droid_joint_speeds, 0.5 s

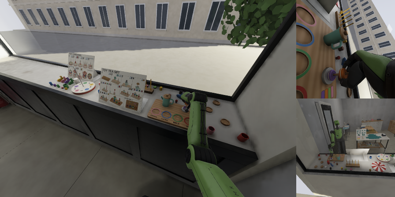R joints 48 -10 66 -63 -51, 756 -63 98, 43 -32 -84, 70 71 9, 30, tips 14 24 124, 25 70 125, 6 68 124, -10 43 56. Torso joints 749. Base. Camera 130 29 599, 73 26 -63, 34 -94 0

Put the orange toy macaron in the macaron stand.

[-0.05, 0.00, -0.05, 0.11, -0.01, 0.85, 0.000, 0.000, 0.000, 0.000, 0.000, 0.000, 0.000, 0.000, 0.000, 0.000, 0.000, 0.000, 0.000, 0.000, 0.000, 0.000]
